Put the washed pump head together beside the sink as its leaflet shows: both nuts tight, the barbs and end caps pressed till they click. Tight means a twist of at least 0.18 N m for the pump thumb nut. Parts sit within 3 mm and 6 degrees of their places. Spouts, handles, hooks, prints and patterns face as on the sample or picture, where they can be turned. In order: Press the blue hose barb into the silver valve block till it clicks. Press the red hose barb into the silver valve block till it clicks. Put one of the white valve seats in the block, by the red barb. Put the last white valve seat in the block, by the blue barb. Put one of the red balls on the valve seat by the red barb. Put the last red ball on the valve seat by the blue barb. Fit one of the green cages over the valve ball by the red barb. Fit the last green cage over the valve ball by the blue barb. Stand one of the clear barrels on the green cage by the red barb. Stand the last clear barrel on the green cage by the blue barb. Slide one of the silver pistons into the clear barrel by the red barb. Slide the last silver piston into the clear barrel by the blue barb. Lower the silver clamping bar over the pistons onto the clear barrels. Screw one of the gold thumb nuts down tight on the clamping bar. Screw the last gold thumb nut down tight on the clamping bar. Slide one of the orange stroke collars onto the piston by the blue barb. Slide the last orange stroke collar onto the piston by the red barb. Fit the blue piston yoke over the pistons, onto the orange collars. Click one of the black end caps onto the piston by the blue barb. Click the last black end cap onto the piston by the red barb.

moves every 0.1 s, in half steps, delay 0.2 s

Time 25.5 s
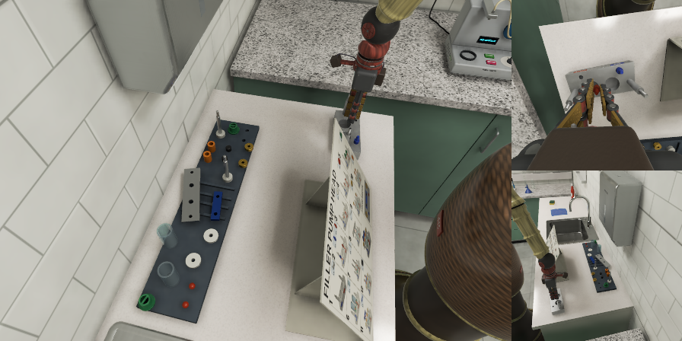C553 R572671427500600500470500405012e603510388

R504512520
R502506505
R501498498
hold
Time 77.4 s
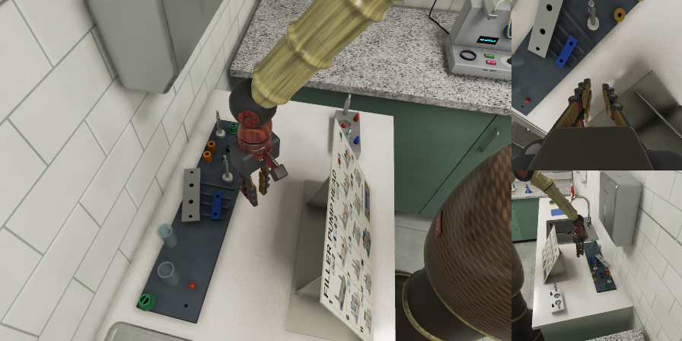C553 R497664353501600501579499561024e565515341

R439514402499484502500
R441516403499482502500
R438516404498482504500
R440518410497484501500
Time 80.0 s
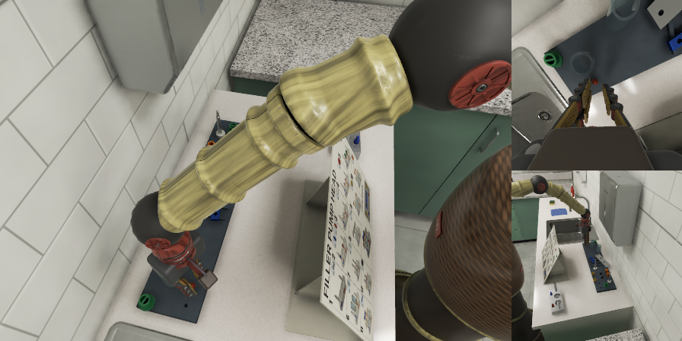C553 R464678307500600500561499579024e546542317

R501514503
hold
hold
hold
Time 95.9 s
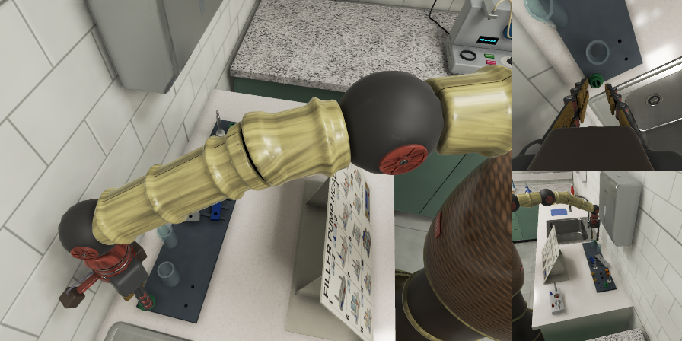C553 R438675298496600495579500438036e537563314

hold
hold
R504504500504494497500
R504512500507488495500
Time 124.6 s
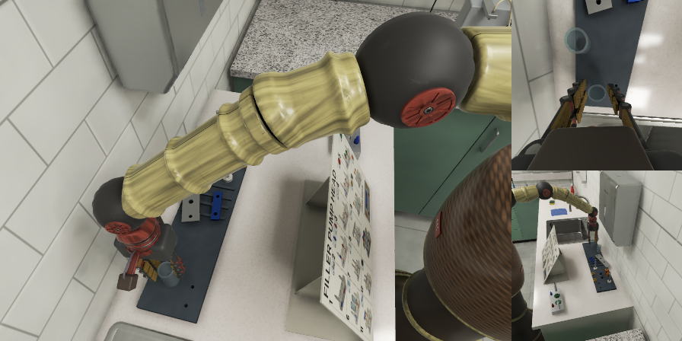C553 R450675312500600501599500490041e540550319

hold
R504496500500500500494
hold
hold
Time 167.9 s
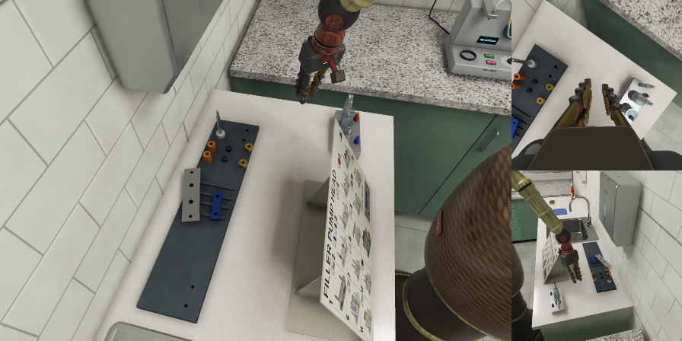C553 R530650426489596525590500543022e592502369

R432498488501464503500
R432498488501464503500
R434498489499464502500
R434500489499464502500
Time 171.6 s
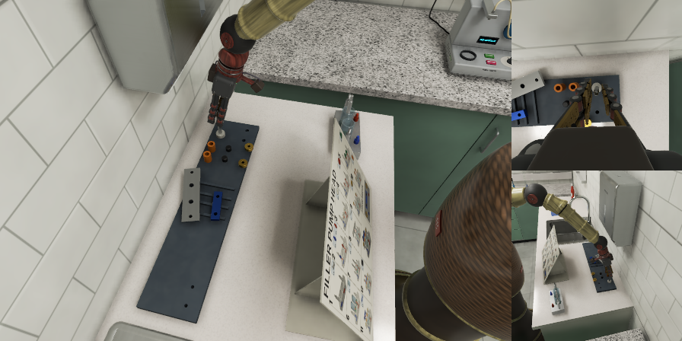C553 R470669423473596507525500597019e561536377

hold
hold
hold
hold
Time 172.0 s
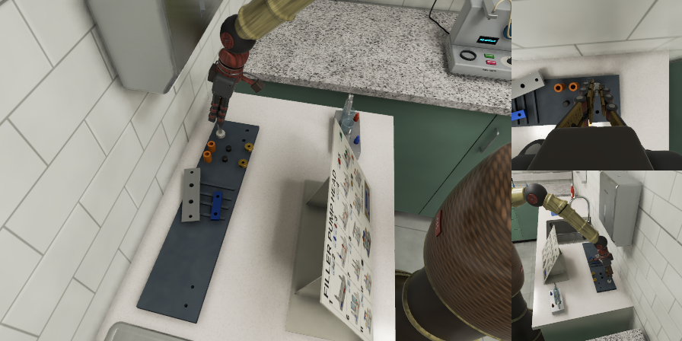C553 R470669423473596507525500597010e561536377

hold
hold
hold
hold
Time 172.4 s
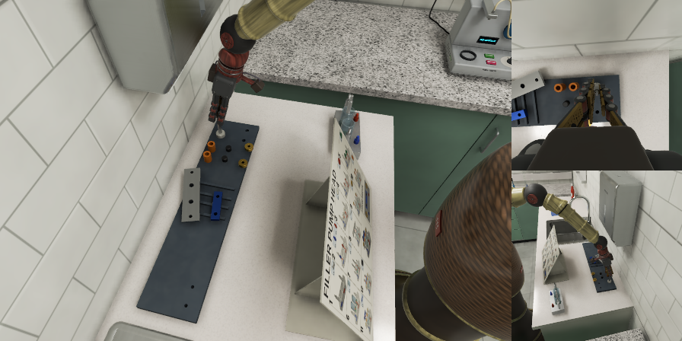C553 R470669423473596507525500597009e561536377

hold
R503496499
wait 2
R505484498
R514472498500502500500
R537466494498508499500
R563470491496514494500
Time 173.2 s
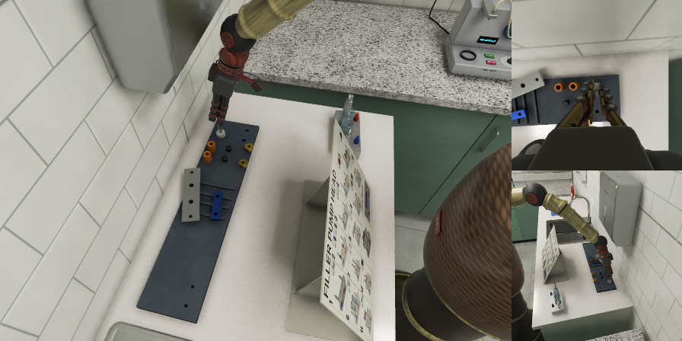C553 R470668423473596507525500597009e561536377

R572474491495520488500
R571478493492522485500
R566482493491524482500
R564482494491524482500
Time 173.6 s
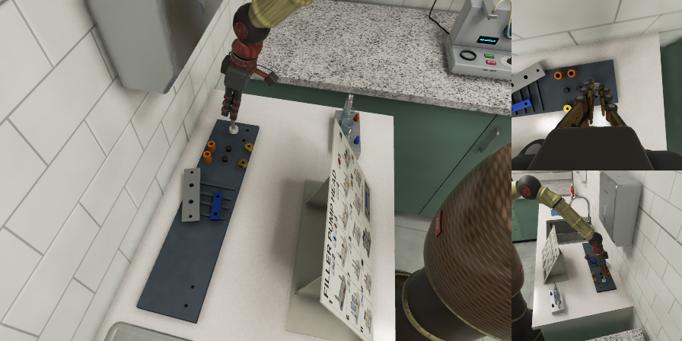C553 R482662422478597508535501594009e566527376

R564480494490524479500
R569480492489526481500
R580478493491530487500
R589474491494534490500
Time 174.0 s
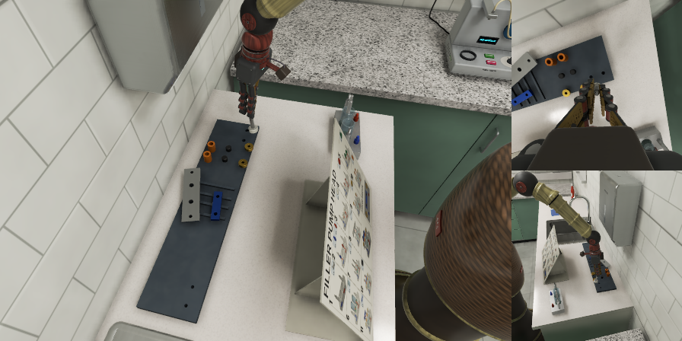C553 R494659421491600504550501586009e569523376

R597472490496536494500
R598470491498538495500
R600472492497538496500
R598472491497538496500
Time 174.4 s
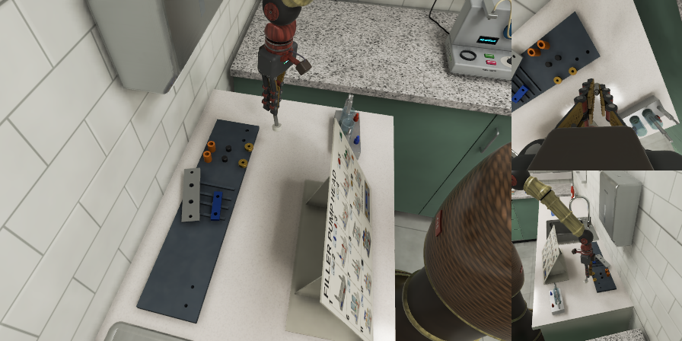C553 R512655420497600501569501572009e577514376

R598472491497538496500
R600474492499540497500
R600474492499540497500
R601476490499538497500
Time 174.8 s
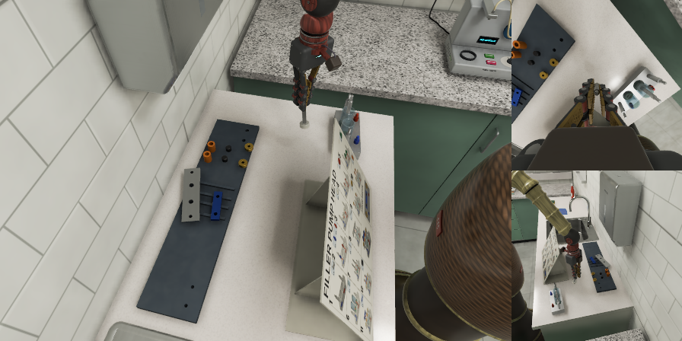C553 R532650419498600500586501551009e588505374

R597478490499536497500
R592482490501534498500
R581492491499526497500
R566500493499518497500
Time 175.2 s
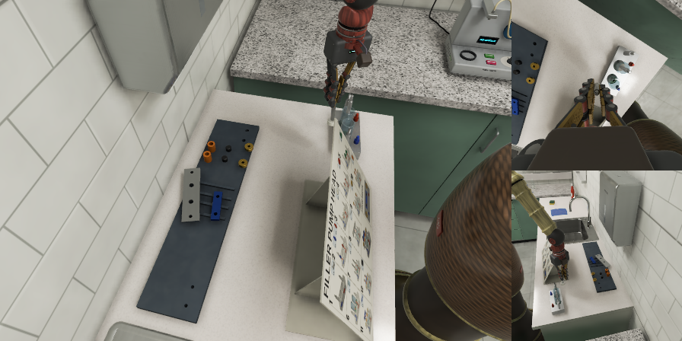C553 R552646418499600500596501527009e600496371

R542508496
R523512498
R508508497
hold
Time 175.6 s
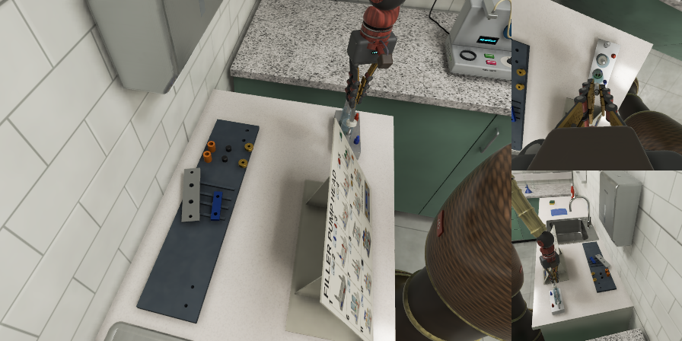C553 R563647417499600500599501516009e606493371

hold
hold
hold
R503496499509500500500
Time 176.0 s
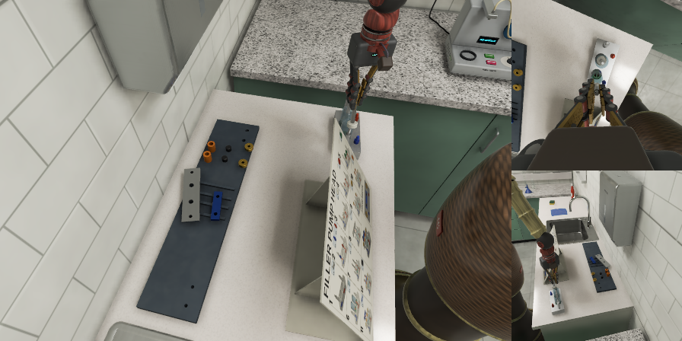C553 R564648417500600500599500516009e606494371

R503496499517500502500
R502496496526500502500
R502496496530500504500e496490471
R502496496530500504500
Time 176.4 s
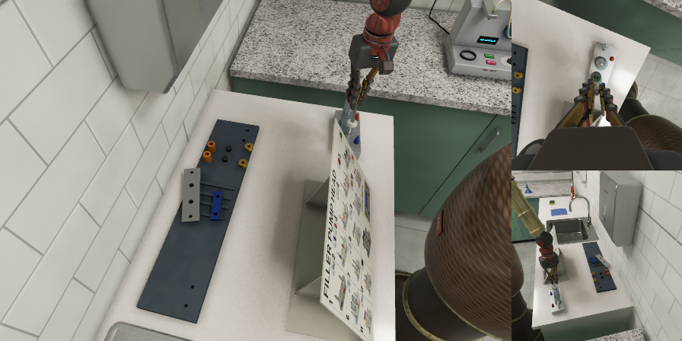C553 R564648417499600507599500516009e607493369

R501494498525500504500
R501496498515500501500
hold
hold
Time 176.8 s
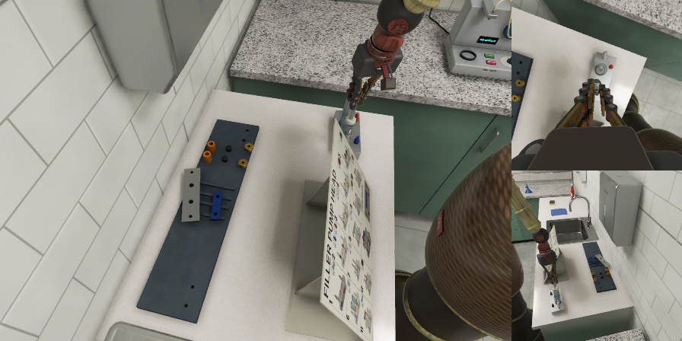C553 R564648417497597526599499516009e608492363

hold
hold
R502500496
R500504496
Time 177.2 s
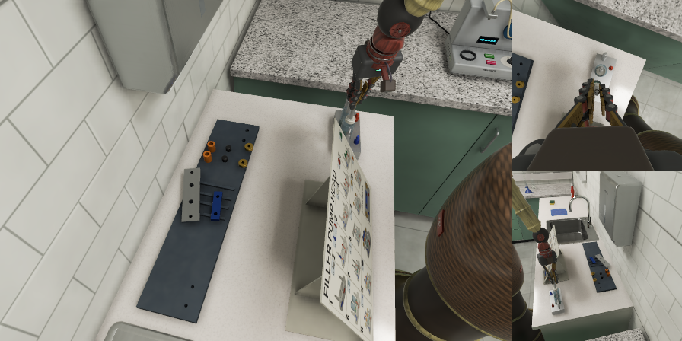C553 R563648417497596526599499516009e608492361

R499506497
R501506498
R501508498
R504510497
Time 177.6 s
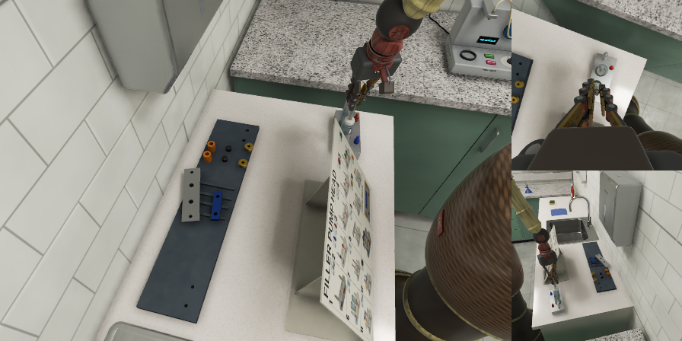C553 R563649417497596527599499516009e607493362

R504514497
R504520497
R503528499
R503534499
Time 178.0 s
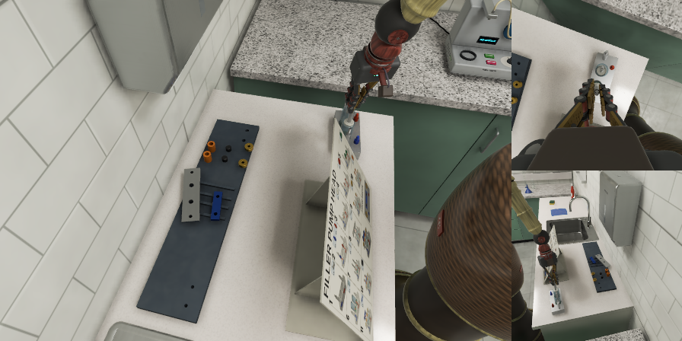C553 R563651417496596527599499516009e607495363

R503536499
R503534499
R503530499
R504524497502500501500
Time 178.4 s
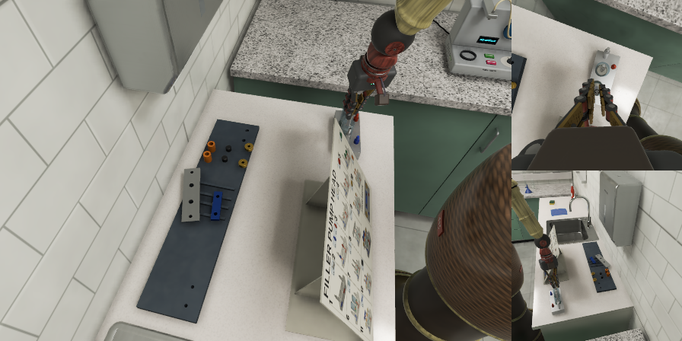C553 R563658417497596526599499516009e604500365

R504518497
R504514497
hold
hold
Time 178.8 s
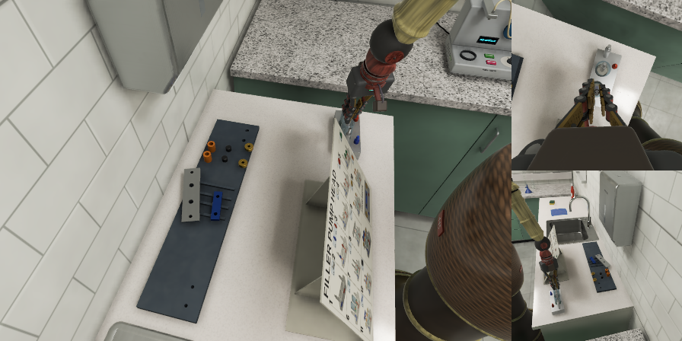C553 R563661417496596527599499516009e604502365

R504516500
R504518500
R504520500
R504522500
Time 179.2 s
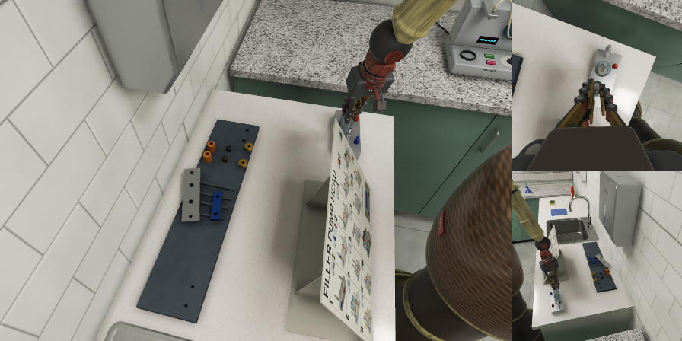C553 R563661417496596527599499516009e603503366

hold
hold
R505510498
R505500498
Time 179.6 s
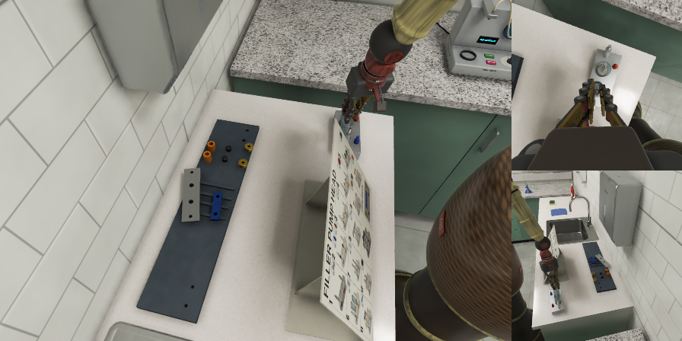C553 R563661417496596527599499516009e603503366

R505496498
hold
hold
hold
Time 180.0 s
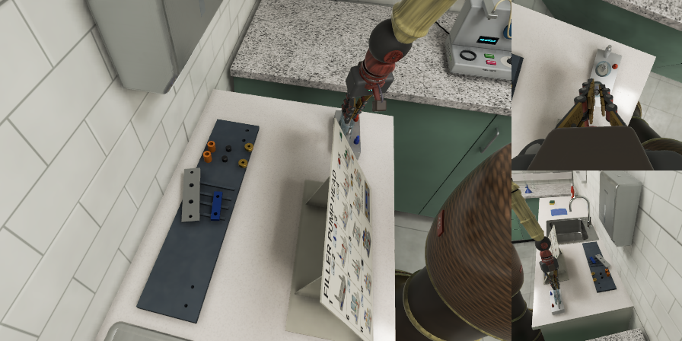C553 R563661417496596527599499516009e603502365

hold
R503498499500500500510
R503498499498500499509
hold
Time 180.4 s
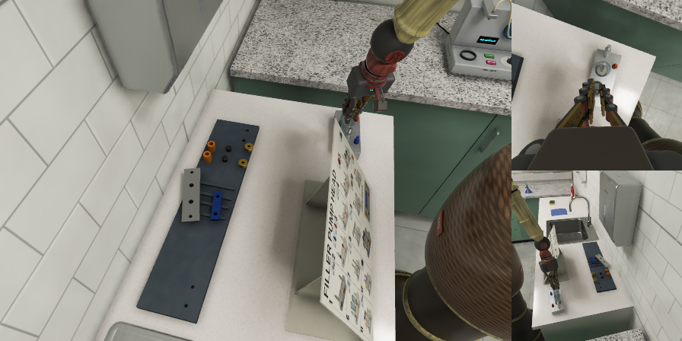C553 R563661417496596527599500516009e604502365

hold
R502498496501500498500
R502496496
hold
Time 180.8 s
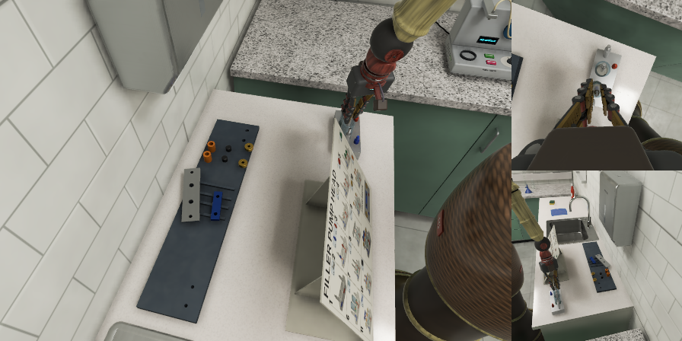C553 R563661417496596526599500516018e603502366

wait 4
R501498498
hold
hold
R501496498
R501484498
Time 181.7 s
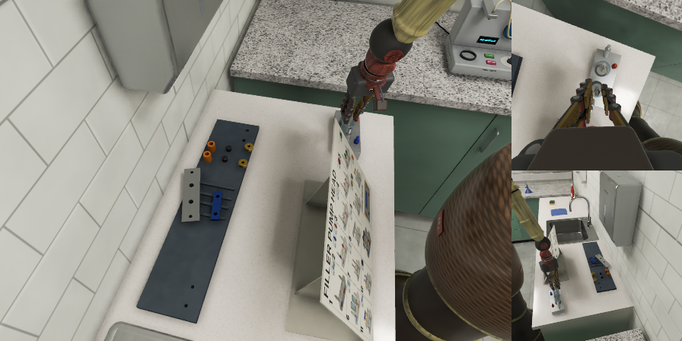C553 R563661417497596527599499516018e603502365

R501468498
R501446498
R498434495499500502500
R480436486496500504500
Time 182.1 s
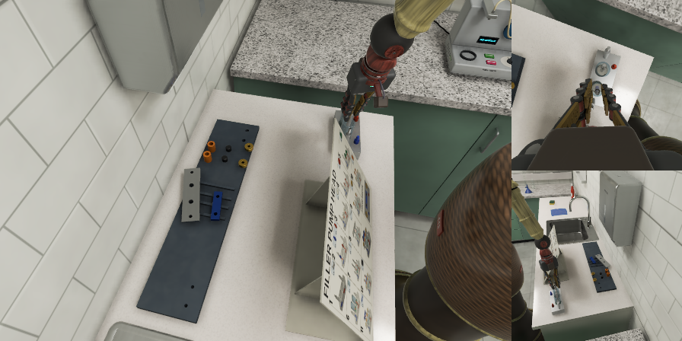C553 R563657417497596527599499516019e604500365

R455448473492500507537
R426462461488500510500
R404472450487500513500
R396480443487500513500
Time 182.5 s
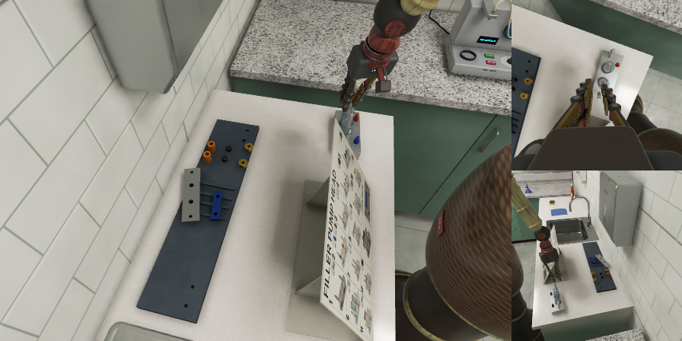C553 R557646414493597524599503516019e607492361

R395482441489500513500
R395486441493500510500
R398490440496500504500
R398496440
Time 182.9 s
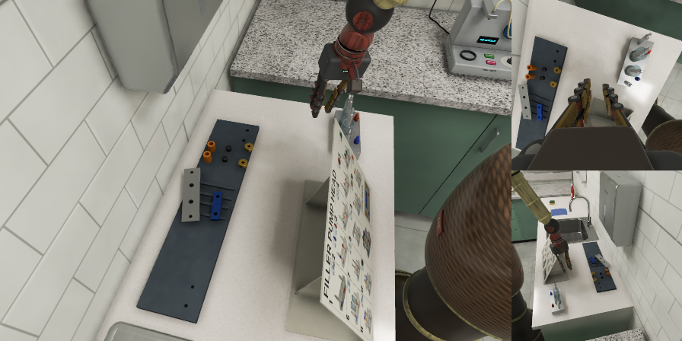C553 R537642403486598516598512515029e601490358

R396502439499502502500
R398510440
R401514439499502502500
R404520441499502502500
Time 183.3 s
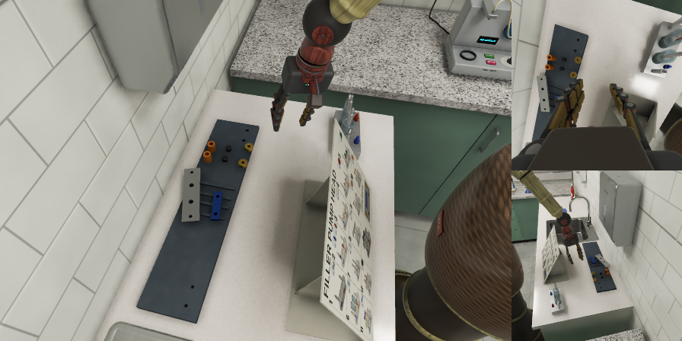C553 R516642391485598516598513514056e591494353

R404526441
R405530443499502502500
R404534445499502502500
R406540451
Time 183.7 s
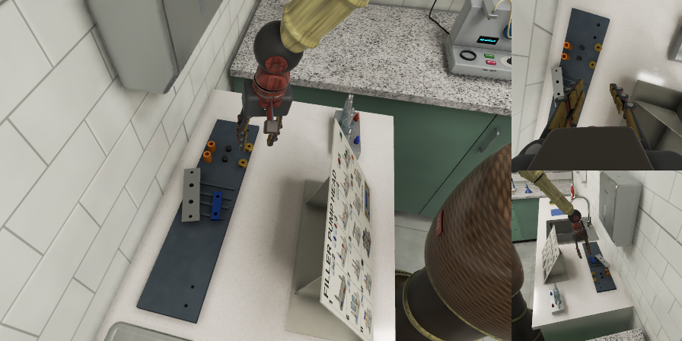C553 R496647379486598516598512513056e578502348

R406546455500502504500
R409552463500502504500
R412558471
R417566487
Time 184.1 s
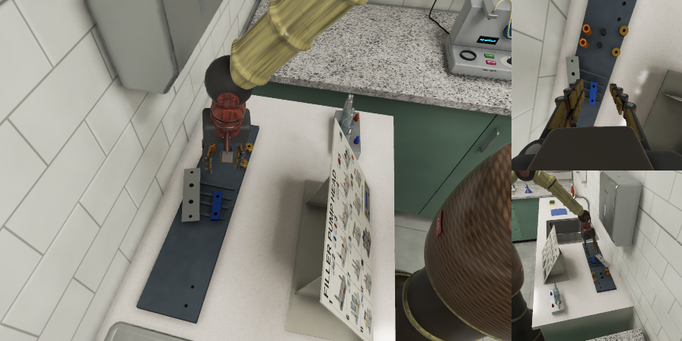C553 R476656369486598516599513511056e564514344

R424568500500502504500
R444562510499502502500
R461550512
R481536511
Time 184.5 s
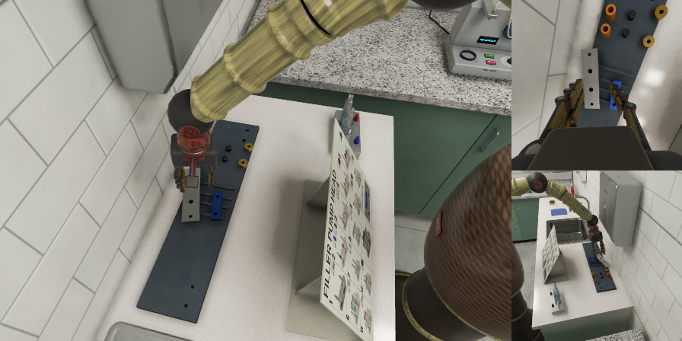C553 R459670366486598516599513510056e551532342

R494524508
R500508504
hold
hold
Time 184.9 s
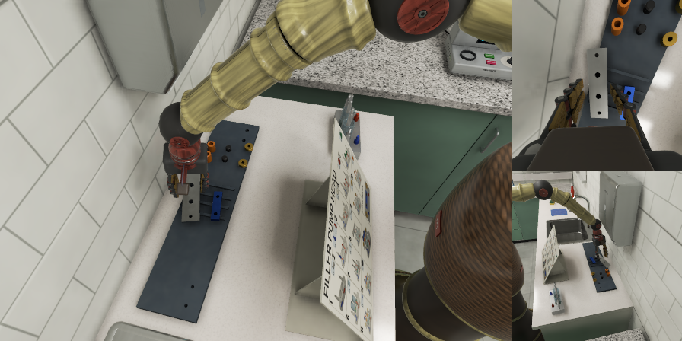C553 R455677367485598516599513510056e546542344

hold
hold
R503498504
R504496504
hold
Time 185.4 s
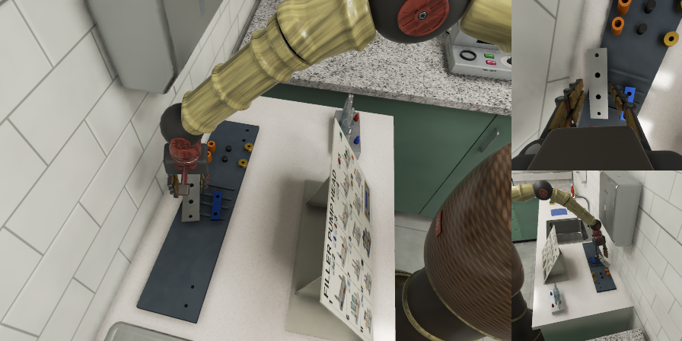C553 R455677367485598516599513510056e546542344

hold
hold
R502504501497500492500
R499510502495500484500
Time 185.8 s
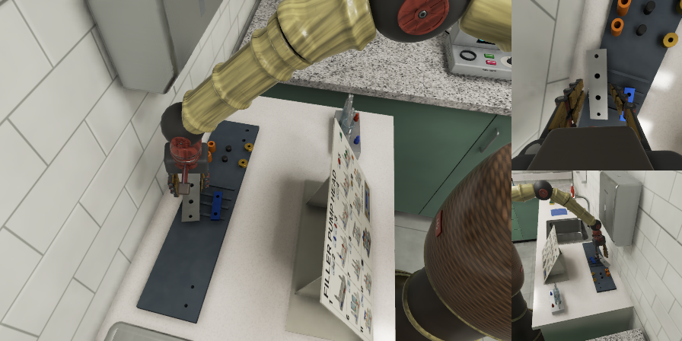C553 R455677367485598516599513510055e546542344

R497516501495500479500
R497514501496500482500
R503512499
R506508501499500497500
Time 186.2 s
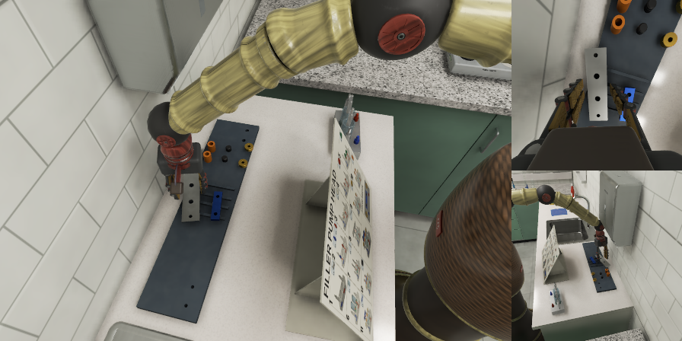C553 R454680368496599513600503509056e543548345

R506502501
hold
hold
R502498501500500500480
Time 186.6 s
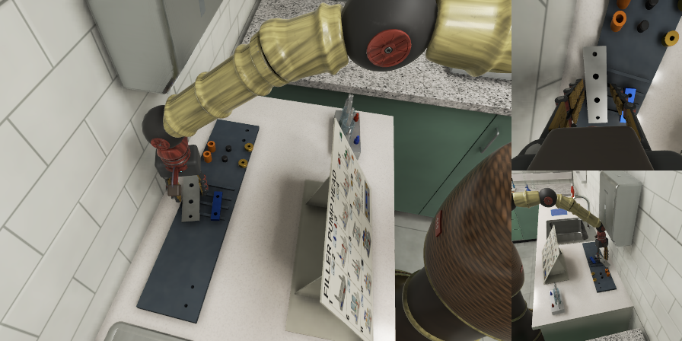C553 R455682367499599513600500509056e542553345

hold
hold
hold
hold
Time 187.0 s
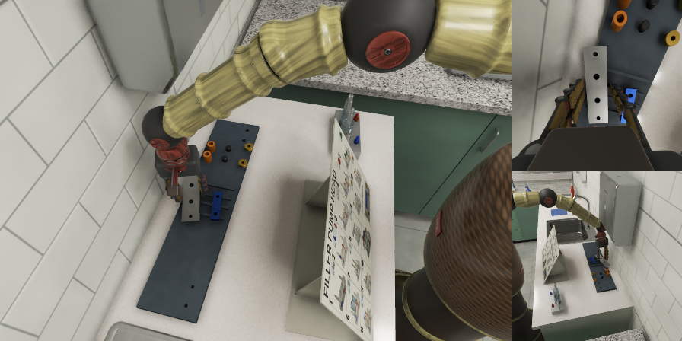C553 R454683367499599513600500509055e542553345

hold
hold
hold
hold
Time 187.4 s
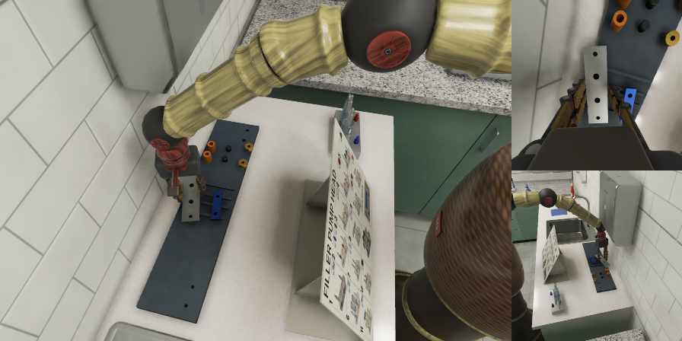C553 R454682367499599513600500509044e542553345

hold
hold
hold
hold
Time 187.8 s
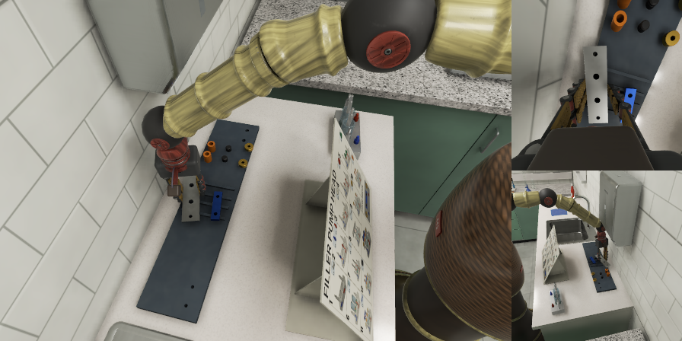C553 R454682367499599513600500509044e542553345

hold
R504494500
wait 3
R506482501501500503500
R511470501501500507500
R525460504503500513500
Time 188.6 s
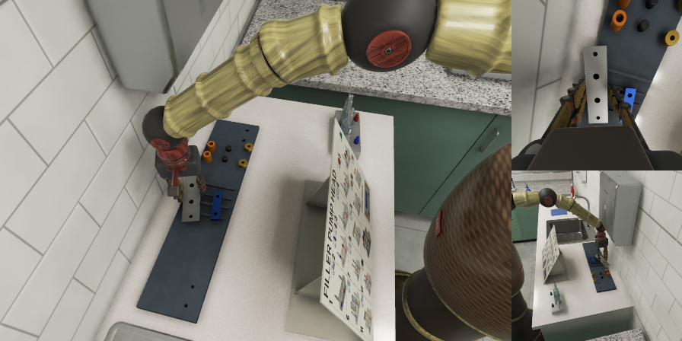C553 R455682367499599513600500509044e542553345

R547458508505500516500
R572456522503502513500
R587452537500504504500
R595456552497508496500
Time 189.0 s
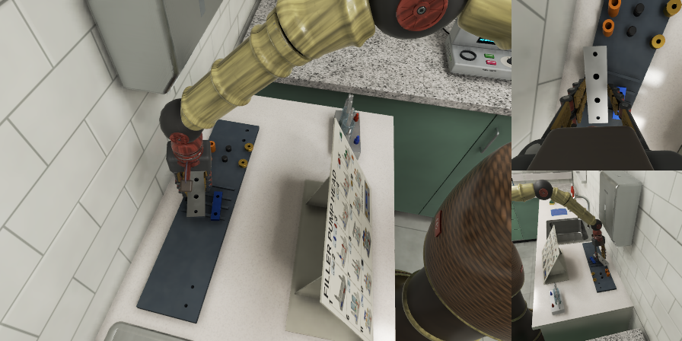C553 R461676368489598515599509510044e547541345

R593460560497508492500
R594462563496508489500
R594462563496508489500
R596464564498508490500
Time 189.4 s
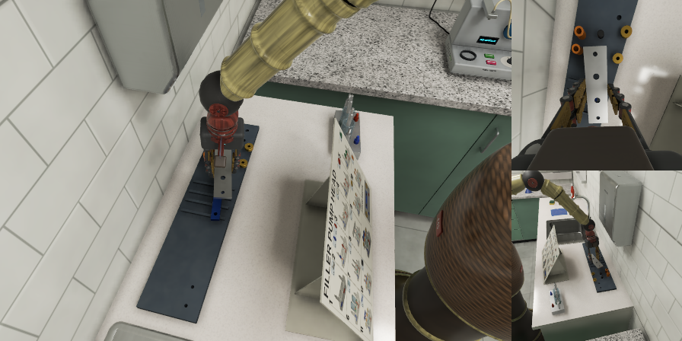C553 R479668378491599514600508505044e557526350

R596464566499508493500
R596464566499508493500
R596466566498508495500
R595466565500506496500
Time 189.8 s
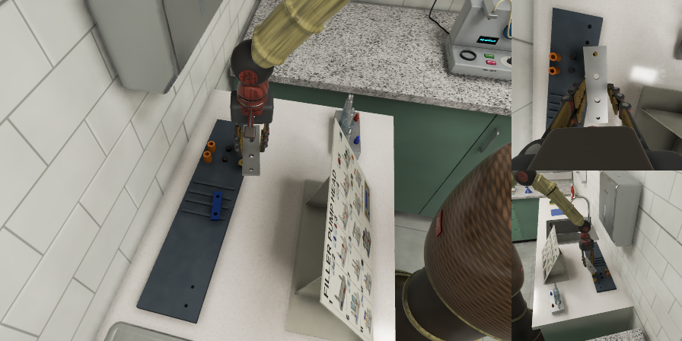C553 R497661391497599513600503500044e566517356

R596466564501506498500
R597466560501508498500
R601468557499508497500
R603468554500508496500
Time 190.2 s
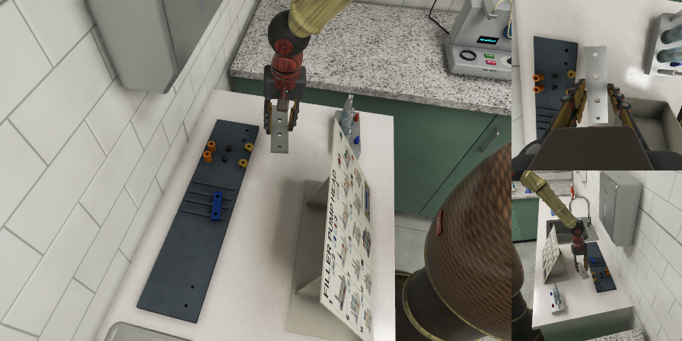C553 R516655404498599513600502495044e578508362

R605470548500508496500
R606472542501508498500
R606474538501506498500
R605478531501506498500
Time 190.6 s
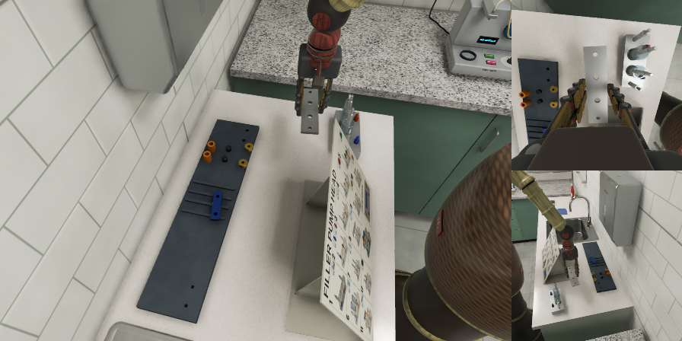C553 R536650415501599512599501490044e590501367

R601484526499506497500
R586494521
R566502515501502498500
R541510507
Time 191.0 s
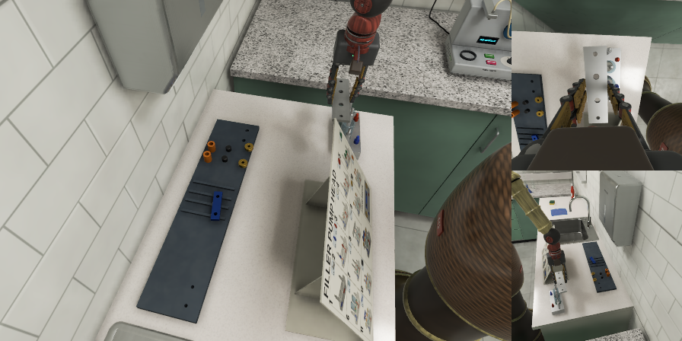C553 R557646421501599512599501486044e602495368

R521510502
R510506498
hold
hold
